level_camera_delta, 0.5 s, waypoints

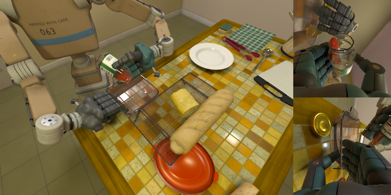R -156 527 327, 62 50 60, 36 -86 35, 5, tips 0 -21 179, 43 10 183, 14 10 183, -14 10 183, -43 10 183. L -142 405 445, -84 2 -55, 26 -87 -41, 67, tips 0 48 180, 43 -45 184, 14 -45 184, -14 -45 184, -43 -45 184. Camera 588, -3 81 58, 100 4 0

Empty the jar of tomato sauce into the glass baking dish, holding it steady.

R500501500499499499495t500506498i500496499m500496499r500494497l500497499 L525481485525501536485t500481497i500509499m500509499r500509499l500509499
